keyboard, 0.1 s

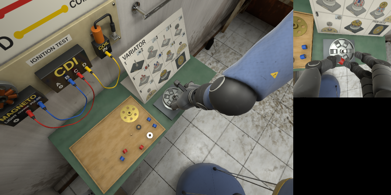R 171 618 262, -7 93 37, 72 -21 66, 22, tips 0 -15 176, 15 46 179, -15 14 176. Base. Camera 750, 3 92 39, 100 -4 0

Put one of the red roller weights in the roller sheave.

> f8 x15
